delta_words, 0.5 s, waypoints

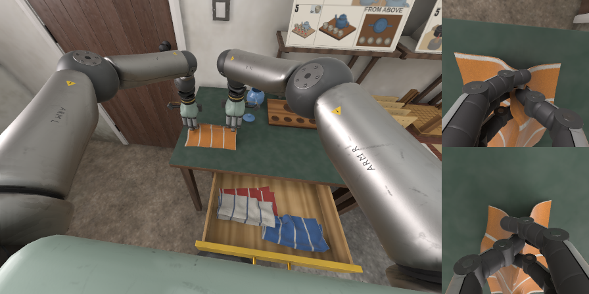R 58 508 528, 0 100 0, -12 0 -99, 0, tips 0 2 141, 23 -7 143, 0 18 148, -23 -4 143. L -136 548 566, -1 100 1, 12 -1 99, 0, tips 0 9 145, 23 7 143, 0 -8 149, -23 3 144. Base. Camera 1384, 0 78 62, 100 0 0

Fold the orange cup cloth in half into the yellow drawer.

R right 6 up 24 near 14 tipaway 0 open 1t500507496i500500500m500486495r500500500 L left 1 up 46 near 11 tipaway 0t500484492i500500500m500515493r500503498 B500500500
